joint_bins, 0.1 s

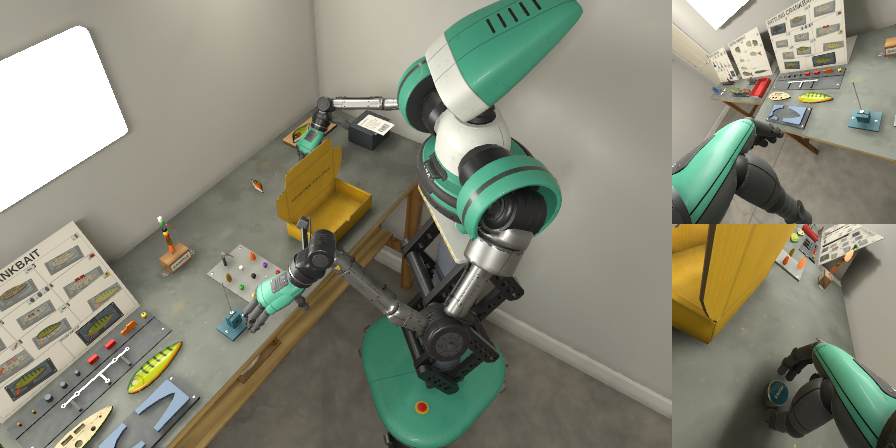R joints -25 44 31 79 87 -68 -75, 289 -546 30, -1 1 -100, 82 57 -1, 47, tips 15 16 125, 24 78 125, 6 77 125, -10 40 66, -21 39 60. L joints 29 20 -13 116 18 -102 21, 498 195 281, 0 0 -100, -100 0 0, 96, tips 15 12 123, 21 -106 124, 4 -106 125, -13 -107 122, -28 -104 102. Torso joints 386. Base. Camera 487 845 1230, -13 -67 -73, -97 23 -4

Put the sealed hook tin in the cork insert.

129 128 127 127 128 128 127 124 128 128 128 128 128 128 128 128 128 128 128 128 128 128 128 128 128 128 128 128 128 128 255 128 128 128 128 128 128 128 128 128 128 128 128 128 128 128 128 128 128 128
